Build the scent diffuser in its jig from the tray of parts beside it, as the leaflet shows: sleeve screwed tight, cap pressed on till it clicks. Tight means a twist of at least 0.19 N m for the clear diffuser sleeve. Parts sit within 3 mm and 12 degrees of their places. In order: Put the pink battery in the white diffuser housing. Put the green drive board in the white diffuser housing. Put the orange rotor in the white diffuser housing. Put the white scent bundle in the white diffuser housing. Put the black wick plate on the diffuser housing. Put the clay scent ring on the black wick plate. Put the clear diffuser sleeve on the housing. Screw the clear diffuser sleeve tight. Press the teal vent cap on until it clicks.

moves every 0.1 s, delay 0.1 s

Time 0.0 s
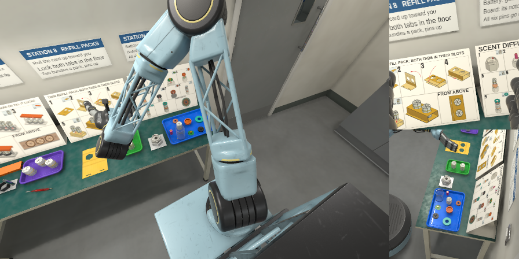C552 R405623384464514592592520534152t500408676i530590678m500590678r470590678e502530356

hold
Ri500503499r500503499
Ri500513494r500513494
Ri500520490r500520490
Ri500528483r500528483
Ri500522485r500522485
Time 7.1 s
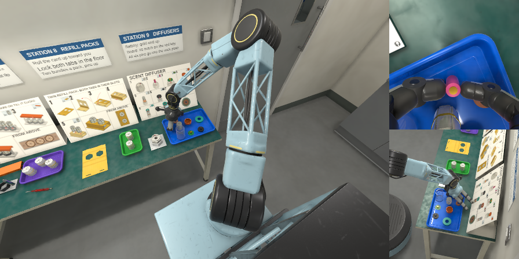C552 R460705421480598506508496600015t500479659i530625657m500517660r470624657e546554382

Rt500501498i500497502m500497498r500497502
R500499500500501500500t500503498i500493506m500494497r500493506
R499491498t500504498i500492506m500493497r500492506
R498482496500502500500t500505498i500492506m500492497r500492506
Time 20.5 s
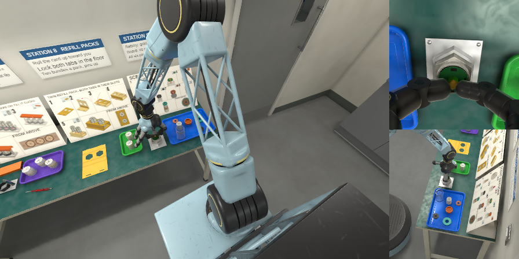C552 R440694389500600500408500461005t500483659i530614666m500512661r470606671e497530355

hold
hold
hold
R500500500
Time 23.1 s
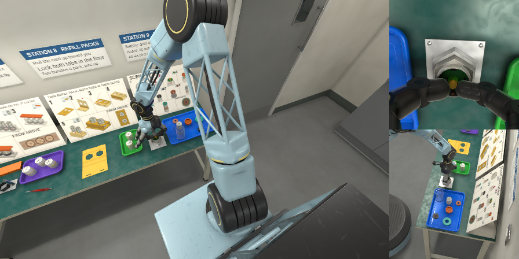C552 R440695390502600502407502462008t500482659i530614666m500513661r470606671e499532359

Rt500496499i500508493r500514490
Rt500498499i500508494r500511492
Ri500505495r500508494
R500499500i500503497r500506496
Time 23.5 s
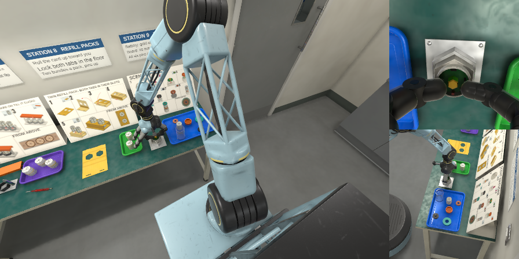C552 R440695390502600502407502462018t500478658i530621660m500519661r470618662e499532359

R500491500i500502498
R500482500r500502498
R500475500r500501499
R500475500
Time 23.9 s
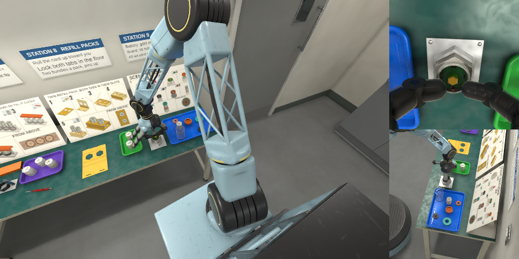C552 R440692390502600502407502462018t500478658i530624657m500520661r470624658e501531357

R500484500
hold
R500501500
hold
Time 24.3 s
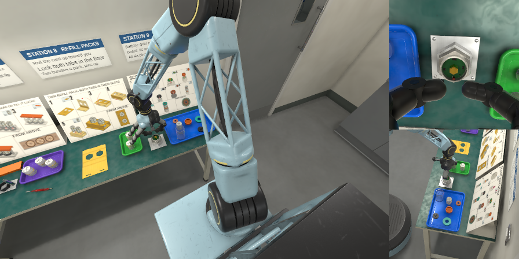C552 R440685390502600502407502462018t500478658i530624657m500520661r470625657e504527353

hold
hold
hold
Rt500492508m500508507
Rt500473519m500530518
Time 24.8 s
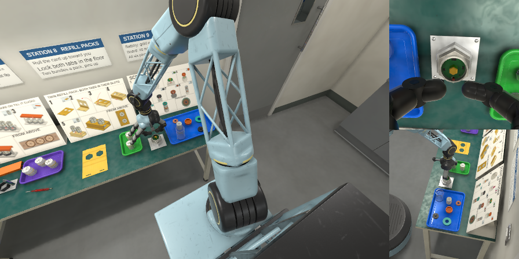C552 R440685390502600502407502462019t500478658i530624657m500520661r470625657e504527354

Rt500446521m500548519
Rt500440511m500555510
Rt500456501m500538501
Rt500476496m500525497
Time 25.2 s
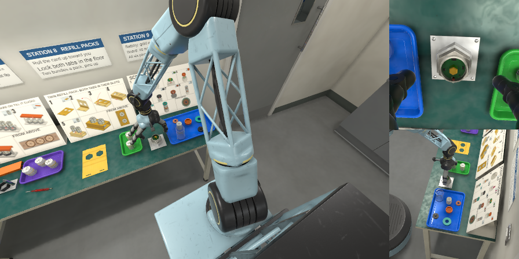C552 R440685390502600502407502462136t500419679i530624657m500579680r470625657e504527354

Rt500488497
Rt500494498
R500499500500499500500t500499499m500499500
R502497501500496500500t500504499m500494500
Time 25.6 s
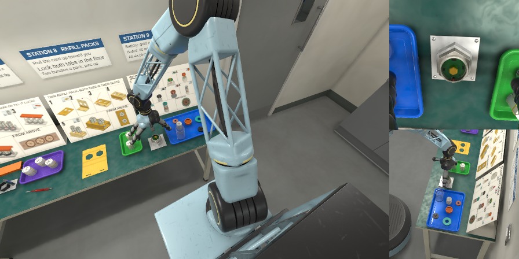C552 R440685390502600502408502462152t500408677i530624657m500590678r470625657e504527354

R504494503500491501500t500508500m500491500
R508493506501483502500t500509499m500490499
R511493509501476503500t500510499m500490499
R514494511502469503500t500509499m500490499
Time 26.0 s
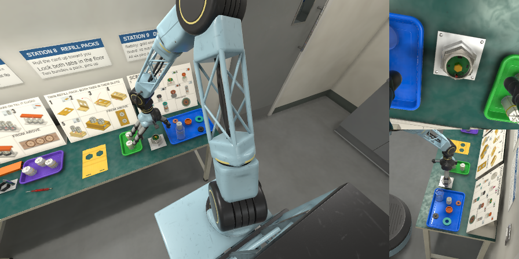C552 R442683391500600503416501447138t500417676i530624657m500579678r470625657e508526354

R516494513502464503500t500508500m500490500
R517495513503462503500t500507500m500489500
R518495513504462504500t500507500m500489500
R518496513505462504500t500507500m500488500
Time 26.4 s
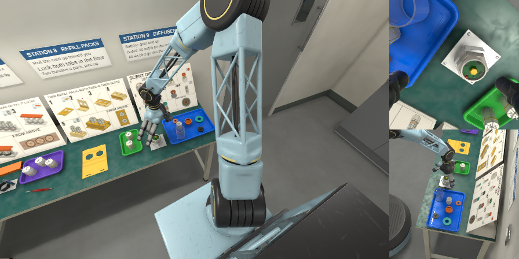C552 R449681397493600505459502409113t500428676i530624657m500564678r470625657e524527357

R518496513505462503500t500508500m500489500
R517497513506461502500t500508499m500489500
R516497513507462502500t500509499m500489500
R517496513508462502500t500509500m500488500
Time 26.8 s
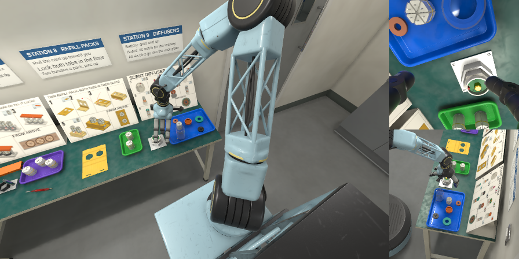C552 R456679402487599507506508401094t500435676i530624657m500552678r470625657e537529359

R517496513508462502500t500509500m500488500
R517497513509462502500t500510500m500495500
R517497513509463501500t500509500m500495500
R517497512510463501500t500509500m500497500
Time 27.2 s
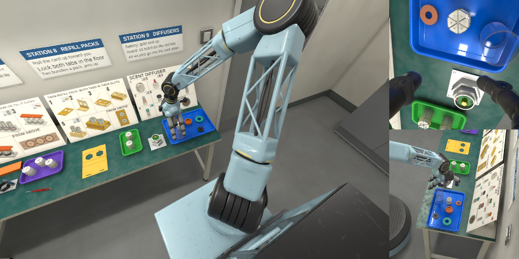C552 R462678407480597510557520420073t500445676i530624657m500541678r470625657e553534362

R517497513511463501500t500510500
R518497513511463501500t500511500
R517497513512463500500t500502500i500498502m500495499r500498502
R517498513513463500500t500501500i500501500m500499500r500500501
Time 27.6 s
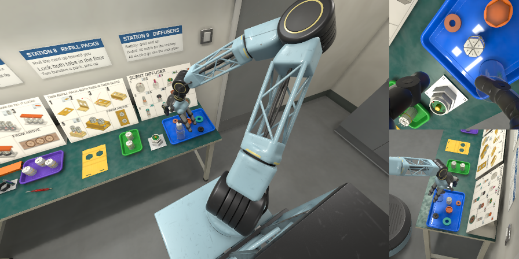C552 R469676412474596513588529464060t500456676i530624657m500539678r470625657e571543363

R517498513513464500500t500502500
R517499513514464500500t500502500i500501500m500499500
R517500513515464499500t500504499i500495504m500495499r500497502
R517502512515464499500t500502500i500499500m500501500r500501499
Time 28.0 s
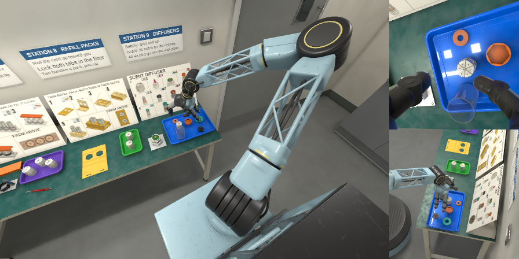C552 R476675418467593515594530519057t500457676i530625656m500537678r470623658e589554363

R517503513515465499500t500502500i500502498r500503497
R518507513516465499500i500505496r500505496
R516511513517466499500r500505496
R515516511517468498500t500501500i500504497r500503497
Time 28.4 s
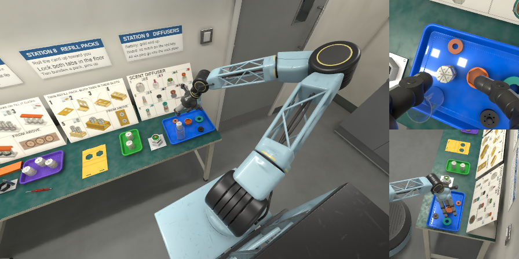C552 R483677423461590518571518568055t500459676i530622659m500538678r470623659e604569362

R514521511516471498500r500501499
R511528508512478499500i500501499r500501499
R508533506508485499500
R504531503505492499500
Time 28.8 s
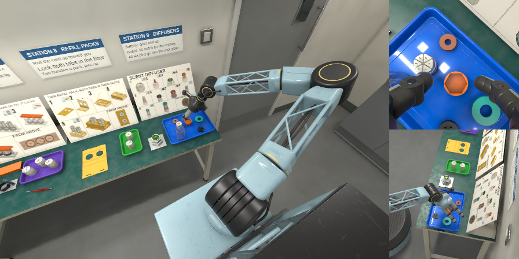C552 R488687427456588519541501591055t500460676i530624658m500538678r470623659e613584362

R502523501
R500512499
hold
R500500500500500500500
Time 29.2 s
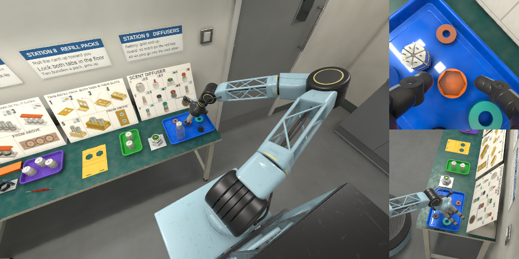C552 R489695428455587520537498593055t500460676i530623658m500538678r470623659e614590364

hold
hold
R501506499
R503512498
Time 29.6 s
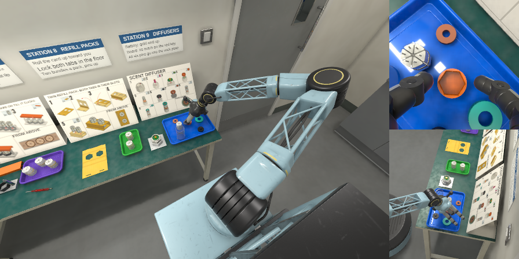C552 R489695428455587520537498593055t500460676i530623658m500538678r470623659e615590364

R502515498
R501512499
R500511500
R500509500t500501500m500499500r500502498
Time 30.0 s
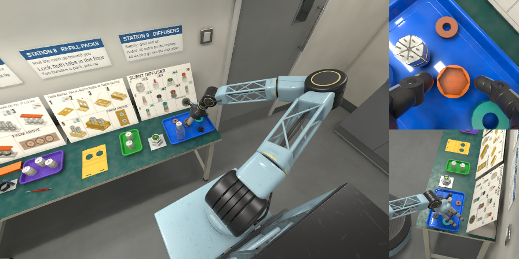C552 R490701427455587520537498593055t500460676i530623658m500538678r470623659e615593365

R500506500t500505500m500496500
hold
R500501500t500505500m500496500r500502498
Rt500505500m500496500
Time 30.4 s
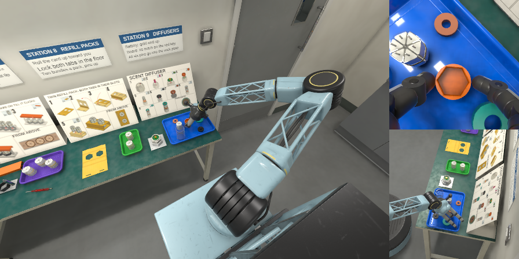C552 R490703427455587520537498593046t500464676i530623658m500534678r470622659e614594365

Rt500505500m500496500
Rt500500501m500500501
Rt500502499i500501499m500496499r500502498
Rt500505499i500497502m500491498r500499501
R500498500t500507498i500493506m500487497r500494505
R500490500i500491507m500489497r500492506
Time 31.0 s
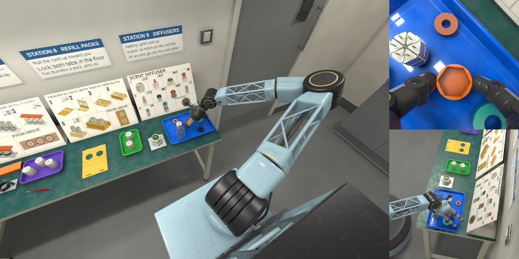C552 R490703427455587520537498593043t500466676i530620661m500532678r470620661e614594365

R500480500t500509498i500493505m500488497r500491507
R500467499i500494504r500492505e503483490
R498458498500501500500i500493504r500492505e502479488
R492458493500502500500i500493505r500495503e498475490
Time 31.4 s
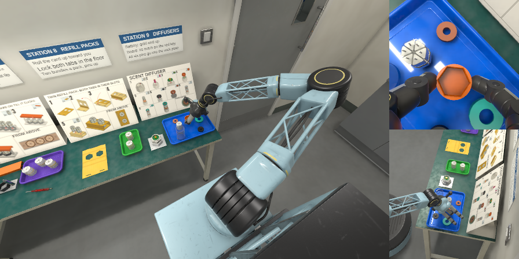C552 R490693427455587520537498593042t500466676i530610668m500531678r470610669e615589363

R485466487500502500500i500492504r500493504
R474478478500503500500r500493504
R465488470500505500500i500499500
R458495463500506500500i500495502r500495502e466471514
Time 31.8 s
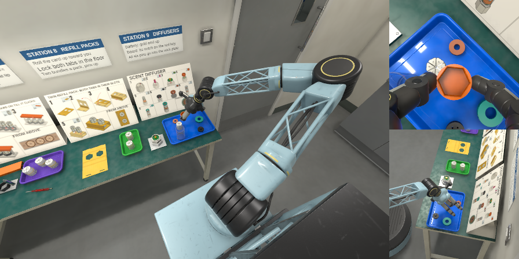C552 R482681421457587522541497591042t500466676i530601673m500531678r470602673e611578361

R457499461499506500500i500494503e463478518
R457500460499506500500r500497501e462485521
R456500460500506500500i500496502r500496502e461491524
R456500460500506500500e459497526
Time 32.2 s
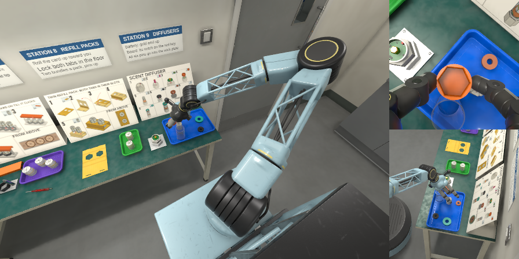C552 R462680403459587526550497586042t500466676i530596676m500531678r470597675e593568370

R457501461500506500500e457502528
R462505466500506500500e458507528
R468509471500505500500e462512526
R480514482
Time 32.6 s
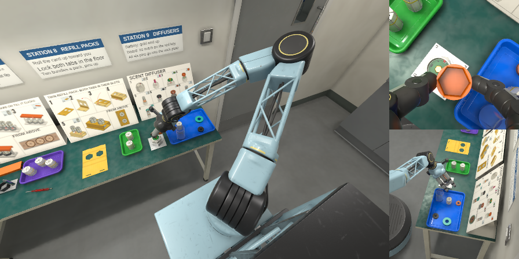C552 R448681391461587530557497582042t500466676i530595676m500531678r470595677e580568379

R490516491
R498511497
hold
hold
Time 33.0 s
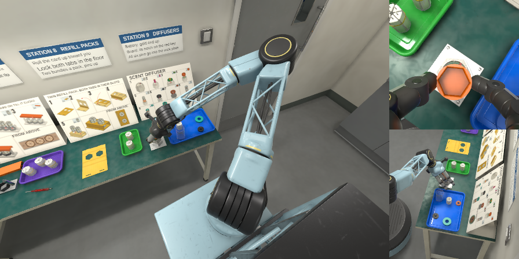C552 R444686387462587530558497582042t500466676i530595676m500531678r470594677e572573385

R500500500
R499500501500501500500
R498501502
R497501503500500500500
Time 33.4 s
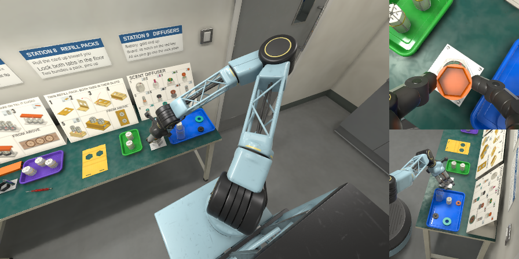C552 R444686387462587530558497581042t500466676i530595676m500531678r470594677e572574386

R496502503500499500500
R495501503
R495501503500499501500
R497503502
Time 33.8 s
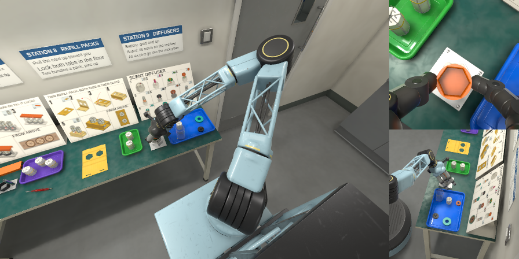C552 R442687388462587530558497582042t500466676i530595676m500531678r470594677e571574386

R500504501
R500505500
R500505500
R500506500
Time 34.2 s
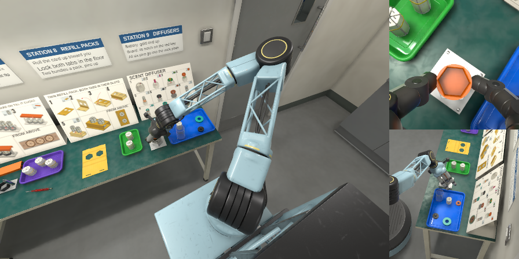C552 R442689389461587530557498582042t500466676i530595676m500531678r470594677e571576387

R500505500
R500503500
R500501500
hold
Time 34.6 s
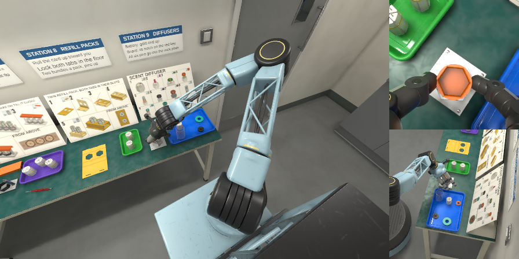C552 R442690389461587530557498582042t500466676i530595676m500531678r470594677e570577388

hold
R500501500t500505499m500494499
Rt500501500m500499500
Rt500499500m500501500
hold
Rt500499500
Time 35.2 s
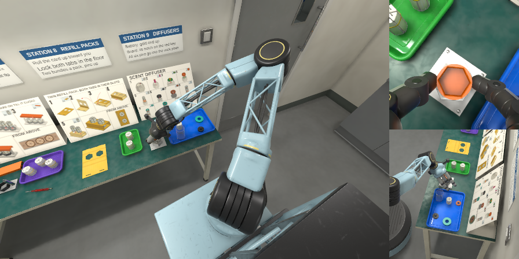C552 R442691389461587530557498582045t500465676i530595676m500533678r470594677e570578388

Rt500498500m500501500
Rt500495500m500504500
Rt500494500i500514492m500505500r500515492
Rt500496500i500519489r500522487
R500499500i500523485m500502500r500523486e501501500
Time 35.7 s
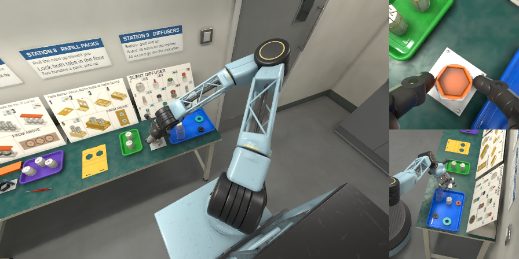C552 R442691389461587530557498582054t500460676i530605671m500538678r470606671e570578388

R501491500i500517488r500516489e502494496
R503482502499502499500t500502500i500512490m500498500r500511491e504485492
R509476507499507499500t500501500m500499500
R515476514498512498500t500504499i500501499m500494499r500502498
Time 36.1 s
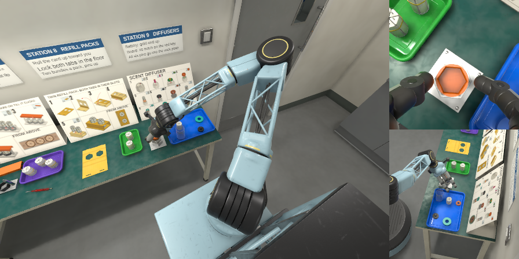C552 R443686389462588530559498581054t500460676i530622659m500537678r470622660e571575387

R523483520498518498500t500501500i500502499m500499500r500503497
R529490526498523498500t500501500m500499500e509487488
R533498529498525498500t500504499i500499502m500495499r500502498e508493491
R534503530499526498500t500501500i500499500m500499500r500503497e506496495
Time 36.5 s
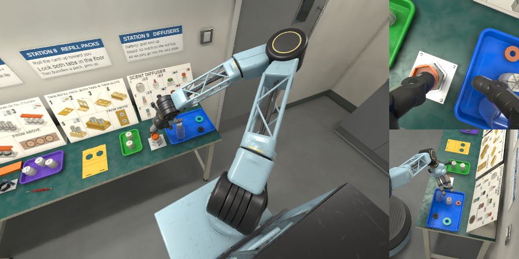C552 R455680400475589537581499558049t500462676i530625657m500534678r470621660e576567380

R534506529501527498500t500501500m500498500e502498498
R533508529502527499500t500504500i500499501m500495500r500502498e501501500
R531509527503524499500t500500501i500502499m500499500r500504496e500503501
R528510523503521499500t500500501m500502500r500505496e499505503
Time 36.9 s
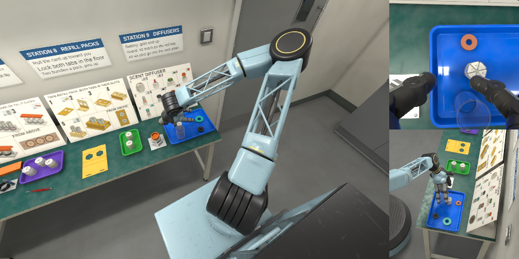C552 R467682410489589544596498529043t500465675i530624658m500531678r470620661e577567379

R520511517503516499500t500499500
R512510511503510500500
R505507505502505500500
hold
